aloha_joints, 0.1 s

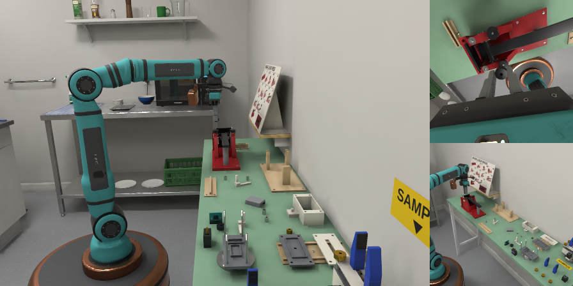R joints -34 -7 98 0 89 -151, 494 296 194, 0 -1 -100, 10 -100 1, 25. Camera 761 -1204 490, -17 95 -26, 98 17 -3
[-0.602, -0.121, 1.712, -0.006, 1.550, -2.638, 0.23]

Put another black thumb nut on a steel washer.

[-0.674, -0.095, 1.706, -0.006, 1.530, -2.879, 0.00]
